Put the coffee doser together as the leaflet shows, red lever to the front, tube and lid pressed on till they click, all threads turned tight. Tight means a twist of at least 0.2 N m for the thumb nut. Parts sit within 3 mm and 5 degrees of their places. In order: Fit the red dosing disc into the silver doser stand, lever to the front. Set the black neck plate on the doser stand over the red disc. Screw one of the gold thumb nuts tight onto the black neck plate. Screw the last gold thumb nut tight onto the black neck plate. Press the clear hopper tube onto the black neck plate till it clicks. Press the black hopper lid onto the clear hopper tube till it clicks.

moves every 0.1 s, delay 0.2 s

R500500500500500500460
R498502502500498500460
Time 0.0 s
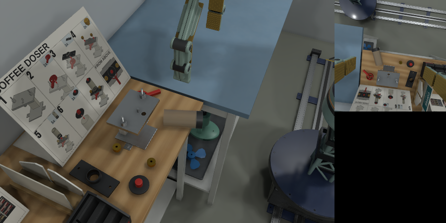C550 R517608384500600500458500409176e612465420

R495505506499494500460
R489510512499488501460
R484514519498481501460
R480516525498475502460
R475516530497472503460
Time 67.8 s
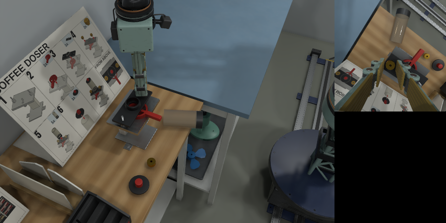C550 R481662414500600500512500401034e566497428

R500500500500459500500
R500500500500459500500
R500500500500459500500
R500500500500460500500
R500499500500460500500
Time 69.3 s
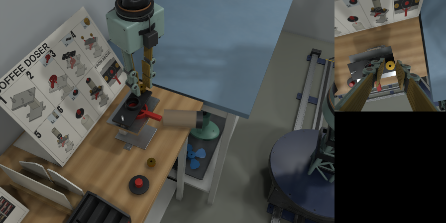C550 R481662414500600500567500575034e567497428

R500500500500464500500
R500500500500479500500
hold
R500500500500500500500
R500500500500501500481
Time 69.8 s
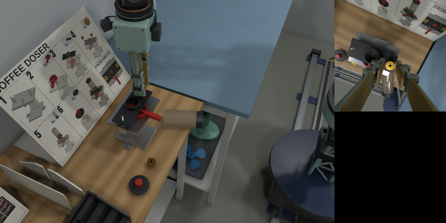C550 R481662414500600500516500599034e566497428

R500500500
R500500500500500500500
hold
hold
hold
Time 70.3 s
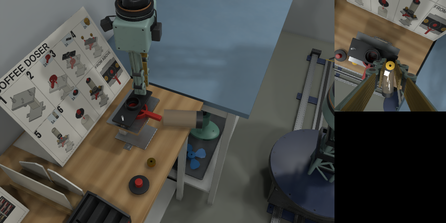C550 R481662414500600500517500599024e567497428

R500500500500505500500
R500500500500520500500
R500500500500534500500
R500500500500540500500
R500500500500541500500
R500500500500541500500
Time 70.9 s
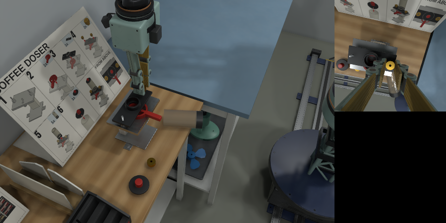C550 R481662414500600500543500590024e567497428

R500500500500541500500
R500500500500541500500
R500500500500541500500
R500500500500541500500
R500500500500541500500
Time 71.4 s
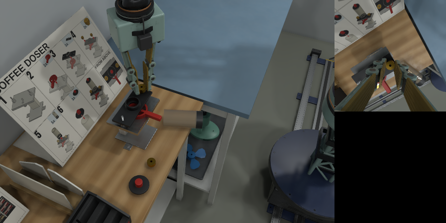C550 R481662414500600500593500536024e567497428

R500500501500541500500
R500500500500540500500
R500500500500540500500
R500500500500541500500
R500500501500541500500
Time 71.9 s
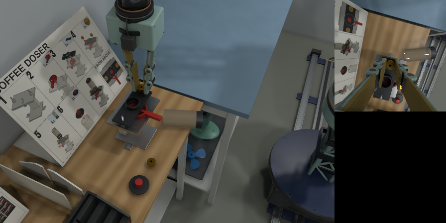C550 R481662414500600500592500461024e566497428

R500500501500541500500
R500500500500541500500
R500500500500540500500
R500500500500541500500
R500500501500541500500
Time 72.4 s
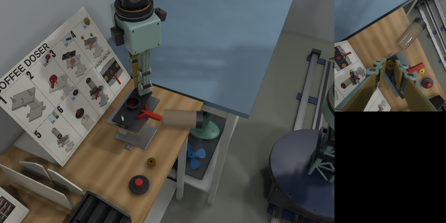C550 R481662414500600500540500408024e566497428

R500500501500541500500
R500500500500541500500
R500500500500541500500
R500500500500540500500
R500500501500541500500
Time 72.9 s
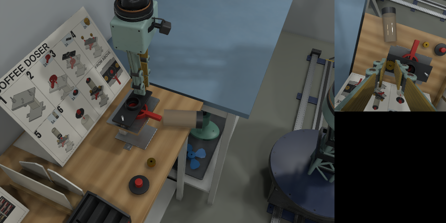C550 R481662414500600500465500406024e566497428

R500500500500541500500
R500500500500541500500
R500500500500541500500
R500500501500541500500
R500500500500540500500
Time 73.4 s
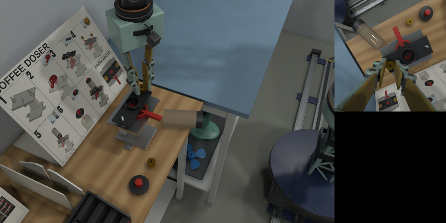C550 R481662414500600500410500456024e566497428

R500500500500540500500
R500500500500541500500
R500500500500541500500
R500500500500541500500
R500500500500541500500
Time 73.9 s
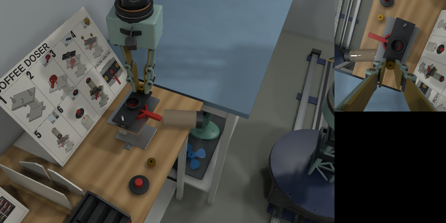C550 R481662414500600500405500530024e566497428

R500500500500541500500
R500500500500541500500
R500500500500533500510
R500500500500517500500
hold
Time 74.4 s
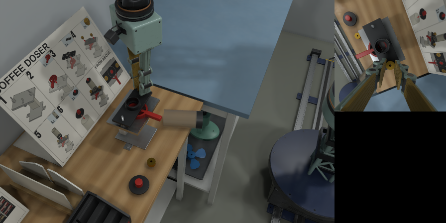C550 R481662414500600500452500588024e566497428

hold
hold
hold
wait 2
R500500500500483500500
R500500500500466500500
